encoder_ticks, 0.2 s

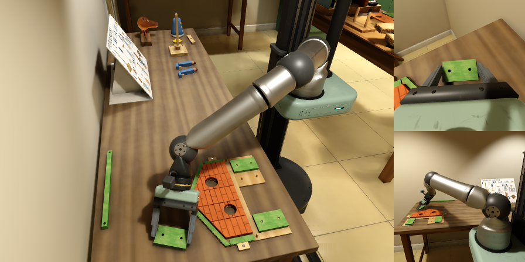R joints 37 72 -43 65 102 48 88, 532 -622 23, 64 -28 -72, -40 -92 0, 84. Torso joints 463. Base. Camera 926 -638 690, -76 16 -63, 21 98 0
2468,2870,1559,2788,3208,2593,3046,84,463,0,0,2048

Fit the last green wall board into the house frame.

2464,2843,1554,2802,3187,2605,3055,74,463,0,0,2048
